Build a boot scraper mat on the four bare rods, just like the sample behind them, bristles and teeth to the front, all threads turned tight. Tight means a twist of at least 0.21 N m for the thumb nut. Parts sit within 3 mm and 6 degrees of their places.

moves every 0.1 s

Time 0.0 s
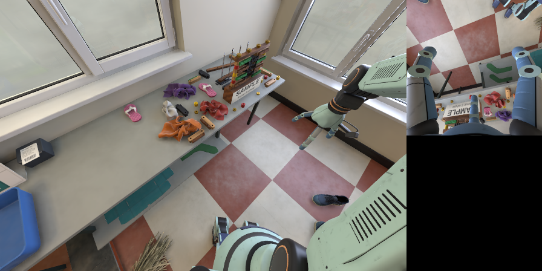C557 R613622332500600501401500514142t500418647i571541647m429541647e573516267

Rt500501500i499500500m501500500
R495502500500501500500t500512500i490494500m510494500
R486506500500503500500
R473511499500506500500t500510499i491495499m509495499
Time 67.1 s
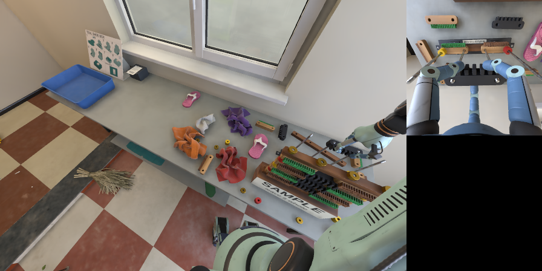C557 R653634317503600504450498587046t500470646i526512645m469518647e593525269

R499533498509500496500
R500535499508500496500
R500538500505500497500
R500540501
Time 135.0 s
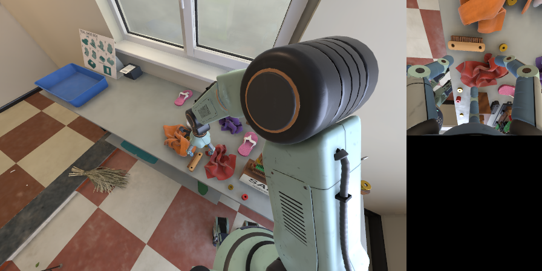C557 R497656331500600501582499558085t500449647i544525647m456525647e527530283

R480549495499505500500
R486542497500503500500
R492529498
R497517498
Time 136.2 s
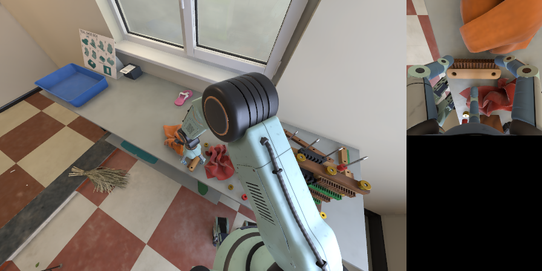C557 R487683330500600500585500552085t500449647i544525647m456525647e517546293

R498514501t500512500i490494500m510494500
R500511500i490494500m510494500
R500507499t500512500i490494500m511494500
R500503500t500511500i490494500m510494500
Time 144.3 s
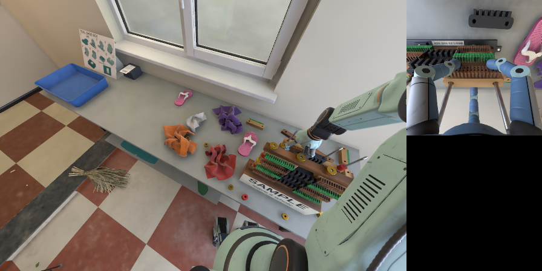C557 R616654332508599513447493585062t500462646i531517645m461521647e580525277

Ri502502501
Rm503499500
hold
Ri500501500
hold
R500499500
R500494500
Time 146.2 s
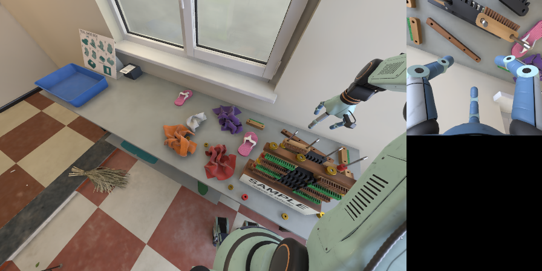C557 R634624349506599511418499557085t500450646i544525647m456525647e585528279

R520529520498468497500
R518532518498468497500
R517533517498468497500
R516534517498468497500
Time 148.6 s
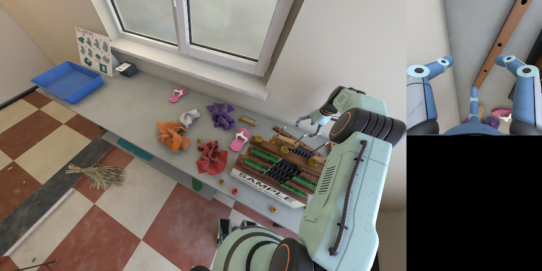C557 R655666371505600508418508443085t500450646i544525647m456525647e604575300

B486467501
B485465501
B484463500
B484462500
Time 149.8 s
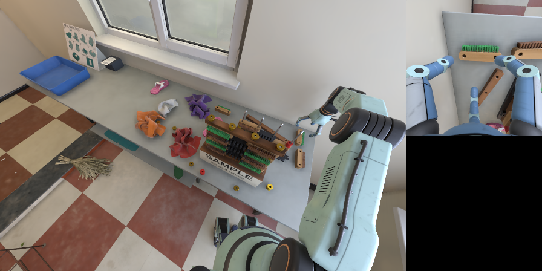C557 R655666372505600508418508443085t500450646i544525647m456525647e604575300

B492483501
B494487501
B497491500
B499496499
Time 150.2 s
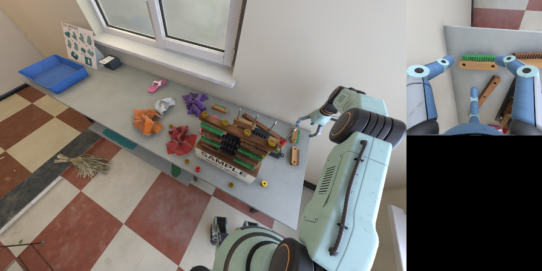C557 R655666372505600508418508443085t500450646i544525647m456525647e604575300

hold
hold
hold
hold
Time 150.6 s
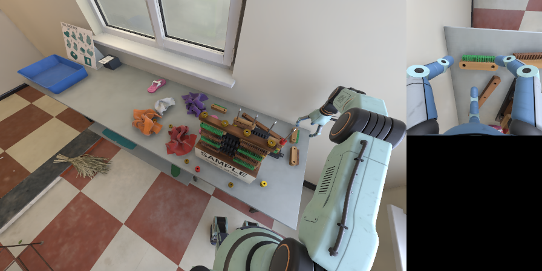C557 R655666371505600508418508443085t500450646i544525647m456525647e604575300

R499507499
R496515497
R496523497
R497527498500500501500
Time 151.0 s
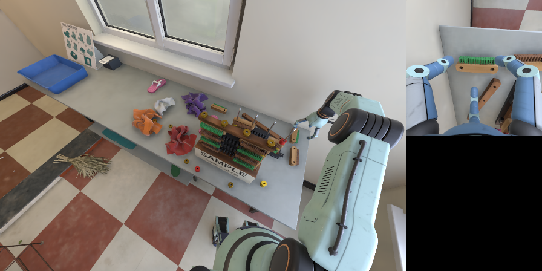C557 R654672371505600508418508443085t500450646i544525647m456525647e604576301

R498523499
R500513500
R500506500
hold
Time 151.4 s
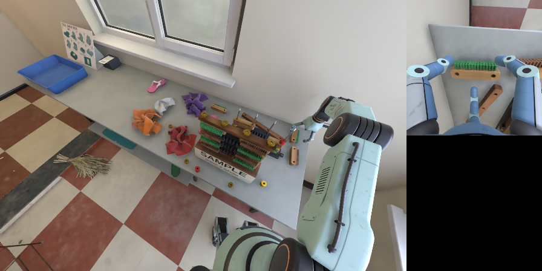C557 R653679370504600508418507443085t500450646i544525647m456525647e604581301

hold
R497502501
R494505502500500499500
R495511502
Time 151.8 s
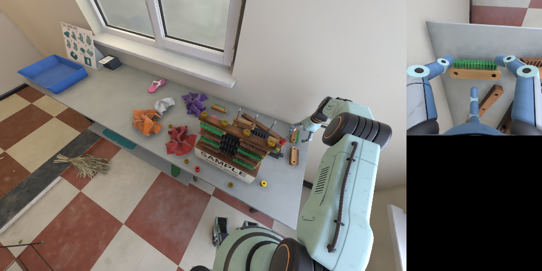C557 R652680371504600508418508443085t500450646i544525647m456525647e604580302

R497514502t500506500i495497500m505497500
R499514502t500512500i490494500m510494500
R500511501t500512500i490494500m510494500
R500507500t500512500i490494500m510494500
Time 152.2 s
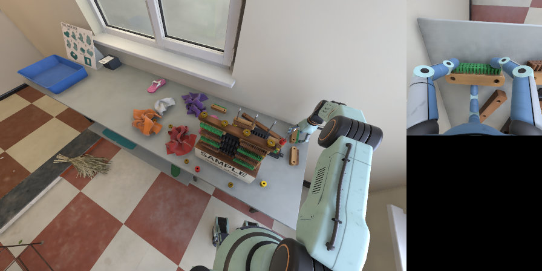C557 R651686371505600508418508443067t500460646i536521647m463521647e604585303

R500504500t500510500i490494500m511494500
Rt500503499i496497499m504498499
Rt500504499i494497498m508496498
Rt500504498i494499498m509495497
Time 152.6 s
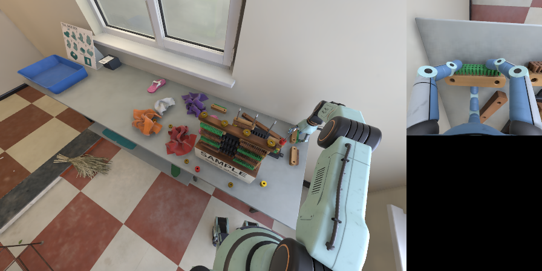C557 R651687371505600508418508443054t500466646i530516646m468519647e604586303

Rt500507498i492498498m511493497
Rt500506499i493499499
Rm510493497
Ri494502499
hold
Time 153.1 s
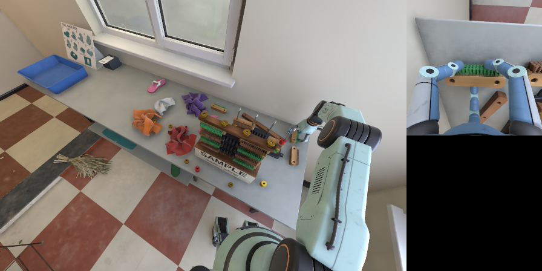C557 R651687371505600508418508443050t500469646i528514646m468519647e604586303

hold
hold
hold
R498491499i494503499m510492497
R495480497500501500500
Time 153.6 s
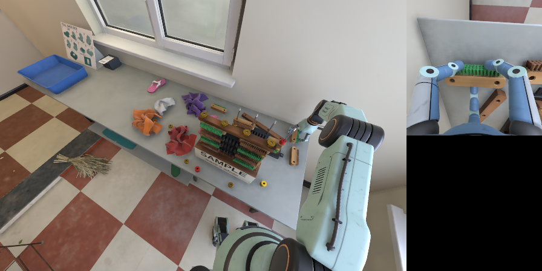C557 R650684371505600508418508444050t500469646i527515646m467518647e603584302

R490465495499505500500
R485454493499510501500i495497498m511494497
R481449491499516501500
R479452489499522501500
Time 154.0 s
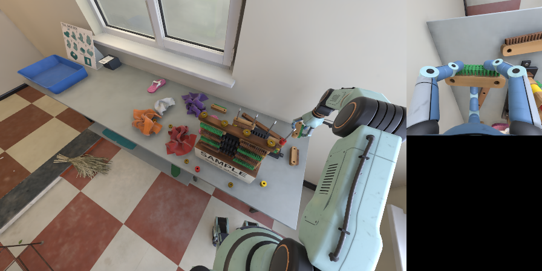C557 R645668368505600507411508456049t500469646i527513645m467518647e599565300

R478455490499526501500i495501499
R477458490499528502500
R476461490498529502500
R476461490498530501500
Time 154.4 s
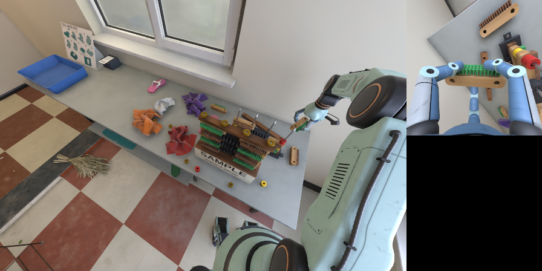C557 R634647363506600503400506501049t500469646i527513645m467519647e591548295

R476463490498530500500
R475464490499530500500
R474465489499531500500i494502499m510493497
R473466489499531500500
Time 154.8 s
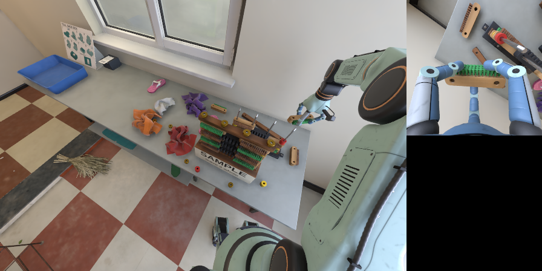C557 R623632359507600500411506545049t500469646i526513645m467518647e583536289

R471467488499530500500
R467468487499528500500
R464468485499526499500
R463468483499524499500
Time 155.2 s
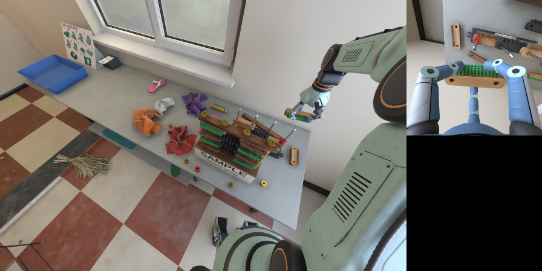C557 R608618352507600497436507577049t500469646i526513645m467518647e574525280

R465470483499518500500i495503499m511493497
R469475484499512500500
R479482489499506500500
R487489494
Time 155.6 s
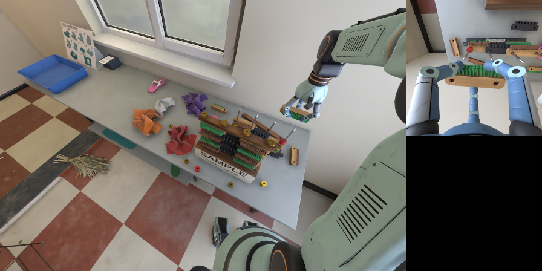C557 R597609347507600495449508585049t500469646i526514645m467518647e567518272

R494495497
hold
hold
hold
R500512501
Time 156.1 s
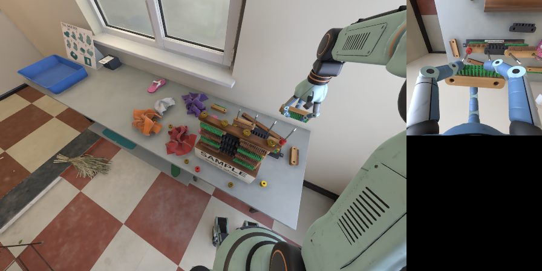C557 R596607346507600495449508586049t500469646i526514645m467518647e566517271

R500524501500499499500
R500529501
R500529501501500499500
R500523500
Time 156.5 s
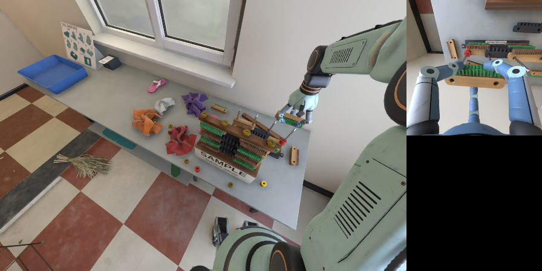C557 R596619346508600495448509585049t500469646i526514645m467518647e567519274

R500516500
R500511500
R500508500
R499505499
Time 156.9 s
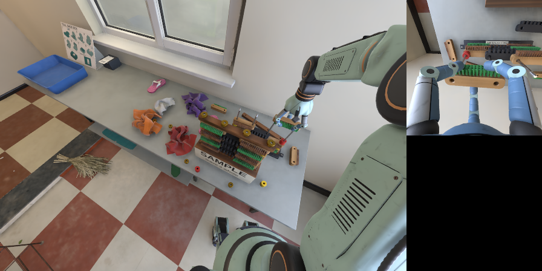C557 R596625346508600495448508585049t500469646i526514645m467518647e568521276

R499504498
R501503500
R502503502
R501504501
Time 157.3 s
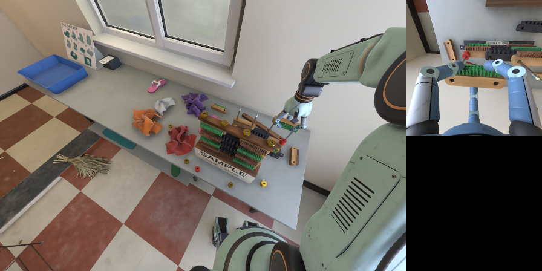C557 R596626346508600495448508585049t500470646i526514645m466518647e568521277

R499505499
R499508499
R500511500
R500519500503500498500
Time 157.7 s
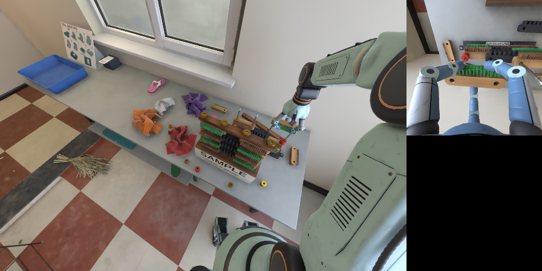C557 R596630346508600495448508585049t500470646i526514645m466518647e568522278

R499528499507500496500
R499533499509500495500
R499536499509500495500
R499536499i495503500m511492497
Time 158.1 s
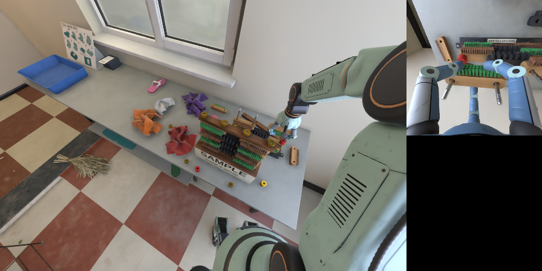C557 R596644346515599507449502586049t500470646i526514645m466518647e568524281

R500533500502500499500
R500522500
R500510500
Rm511493497
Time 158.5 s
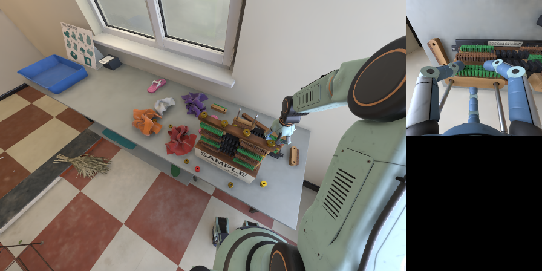C557 R596654346516598508449501586049t500470646i526514645m466518647e569528285

R500502500t500502499i497502499m509495498
Rt500501500i499501500m503498500
Rt500499500i501501500m499501500
Rt500496500i503502500m498501500
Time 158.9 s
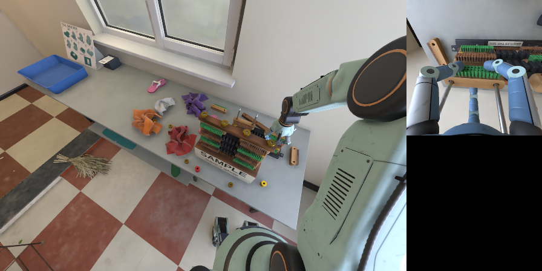C557 R596654346516598508449501586050t500470646i526514645m465519647e569528285

Rt500494500i505503500m496502499
Rt500490501i509506501m495504500
Ri507505501m497503500
Rm502500500
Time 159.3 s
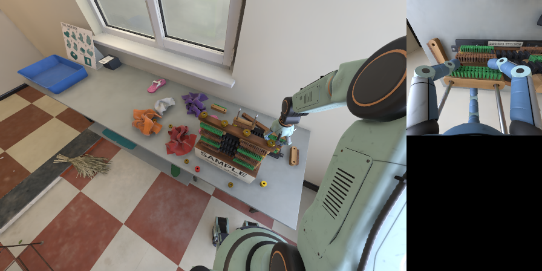C557 R596654346516598508449501586066t500460646i534519646m460522647e569528285

hold
hold
R500494500m502499500
R500485500
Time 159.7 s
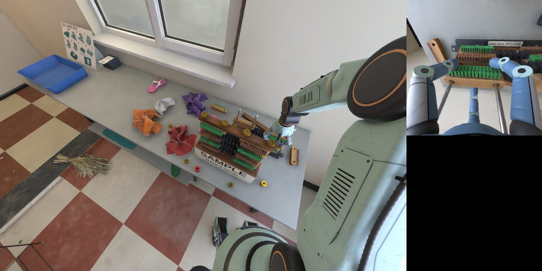C557 R596653346516598508449501586066t500459647i535520646m463521647e569528285

R500468500m501500500
R500451500t500506500i495498500m505497500
R499441498t500502500i498499500m503499500
R497438496t500505499i493496499m507496498
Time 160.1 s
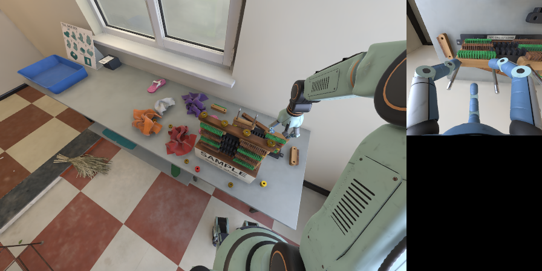C557 R596637346516598509449501586061t500462647i533519646m466519647e566519274

R490442489t500505500i496498500m505498500
R481447480m504498500
R473452471499499500500t500504501i497498501m503498501
R468458465499498500500t500502500i497498500m503498500
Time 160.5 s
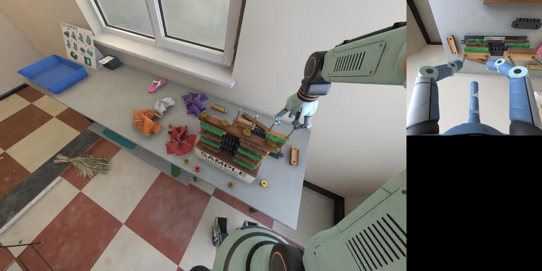C557 R590612340516598509449500586051t500467646i529517646m471517646e560510256

R463463463498496501500t500505498i492495498m507496498
R459469463497494501500t500501500i499500500m501500500
R455477465497492501500
R450484466497491502500
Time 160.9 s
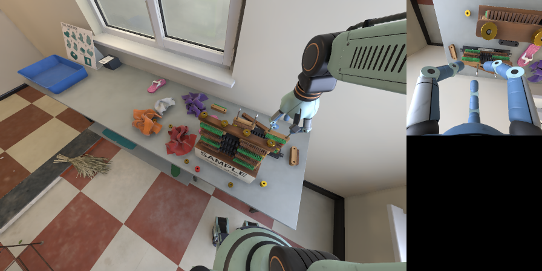C557 R570596322515599508441502581043t500470646i525515646m474515646e555504235

R448492467497491502500
R447499468496490502500i501500500
R447510470496489503500
R448520472497488503500
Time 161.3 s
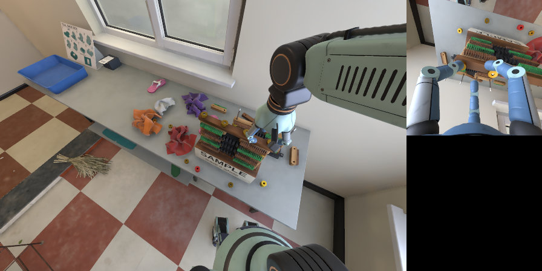C557 R547595308512599507429504571045t500469647i527516646m473516647e558504224

R451528475497488503500
R452535478496488503500
R457543489496488503500
R462549500497487503500
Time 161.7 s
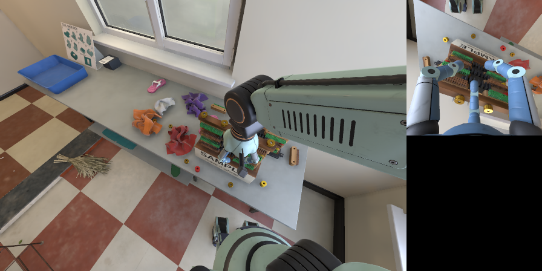C557 R526610299508600504418505557046t500469647i527515646m473516647e558504231

R467553509498487504500
R471555514498488504500
R472556516498489503500
R472557517499490503500
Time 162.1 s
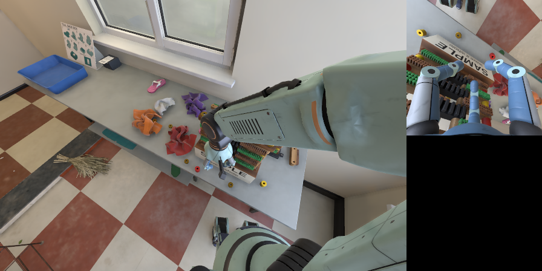C557 R513633304505600501409504541046t500469647i527515646m473516647e545509253

R473557517499490503500
R473557517500491503500
R474557516500492502500
R475556515500493502500
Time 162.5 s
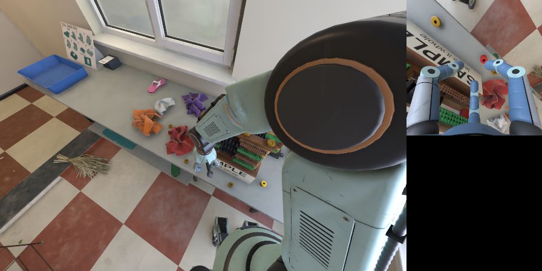C557 R501657312502600500404502529046t500469647i527515646m473516647e530522274

R480553512500495502500
R486546508500497502500
R492533505
R496520503501499501500
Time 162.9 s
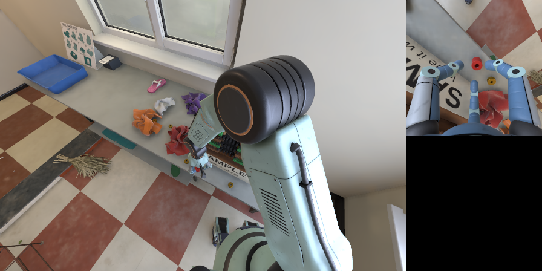C557 R495677316500600499403500524046t500469647i527515646m473516647e521536287

R499509500
hold
hold
R500501500
